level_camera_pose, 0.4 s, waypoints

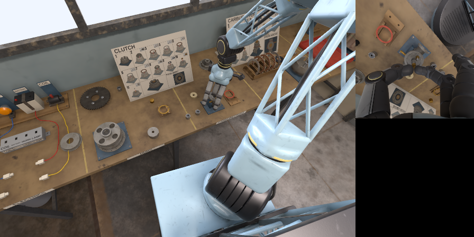R 203 705 612, -1 100 1, -43 0 -90, 1, tips 0 -15 158, 30 100 174, 0 9 160, -30 100 174. Camera 835, 0 85 53, 100 0 0
R551676403499600501457500410001t500500500i500500500m500500500r500500500

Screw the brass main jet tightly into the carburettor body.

R550676403500600500410500457000t500506497i500496502m500493497r500496502
